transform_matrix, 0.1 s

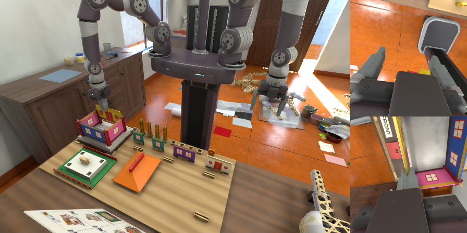R 344 -369 889, 0 0 -100, 100 0 0, 2. L 165 374 983, 1 1 -100, 0 -100 -1, 94. Base. Camera 893 280 1384, -75 -33 -58, -41 91 1
right matrix: 0.005 1.000 -0.001 0.344 1.000 -0.005 0.000 -0.369 0.000 -0.001 -1.000 0.889; gripper: 0.002
left matrix: 1.000 -0.001 0.008 0.165 -0.001 -1.000 0.008 0.374 0.008 -0.008 -1.000 0.983; gripper: 0.094
base: 0.000 0.000 0.000

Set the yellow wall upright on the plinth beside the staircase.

right matrix: 0.005 1.000 0.004 0.344 1.000 -0.004 -0.004 -0.369 -0.004 0.004 -1.000 0.864; gripper: 0.000
left matrix: 1.000 -0.001 0.008 0.165 -0.001 -1.000 0.007 0.374 0.008 -0.007 -1.000 0.983
